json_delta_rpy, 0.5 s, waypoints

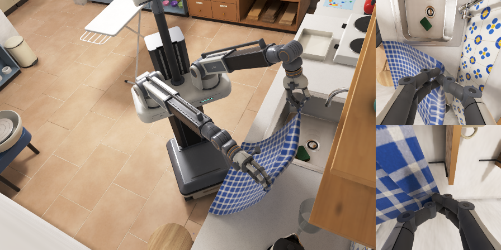R 913 129 1356, 94 33 -2, 2 2 100, 0, tips 0 1 141, 12 -3 144, -12 2 146. L 641 403 1360, 27 11 -96, 68 68 27, 0, tips 0 5 144, 12 -4 146, -12 -3 147. Camera 1329 -107 2336, -62 4 -78, 28 94 -17

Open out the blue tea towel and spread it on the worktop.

{"right": {"position": {"x": -12.7, "y": -12.1, "z": 15.4}, "rotation": {"roll": -1.4, "pitch": 1.3, "yaw": -0.6}, "thumb": {"thumb_x": 0.0, "thumb_y": 19.2, "thumb_z": -13.5}, "index": {"index_x": 0.0, "index_y": -16.3, "index_z": -9.8}, "middle": {"middle_x": 0.0, "middle_y": -21.2, "middle_z": -12.9}}, "left": {"position": {"x": -12.5, "y": -12.1, "z": 15.0}, "rotation": {"roll": 3.8, "pitch": -6.9, "yaw": -1.9}, "thumb": {"thumb_x": 0.0, "thumb_y": -26.5, "thumb_z": -17.6}, "index": {"index_x": 0.0, "index_y": 22.6, "index_z": -12.9}, "middle": {"middle_x": 0.0, "middle_y": 23.6, "middle_z": -14.0}}}
